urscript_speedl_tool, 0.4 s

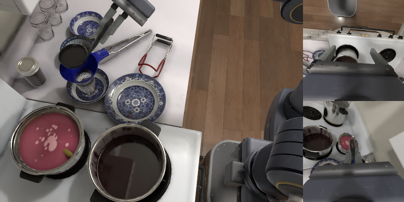R -106 403 362, -64 53 -56, -76 -52 38, 7. L 167 469 56, 0 100 0, -19 0 -98, 110. Camera 1678, 1 89 45, 100 -1 0

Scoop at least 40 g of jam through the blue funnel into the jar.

speedl(in_tool([0.000, 0.000, 0.000, 0.00, 0.00, 0.00]), a=5) # right
rq_move(255) # right
speedl(in_tool([0.000, 0.000, 0.000, 0.00, 0.00, 0.00]), a=5) # left
rq_move(0) # left
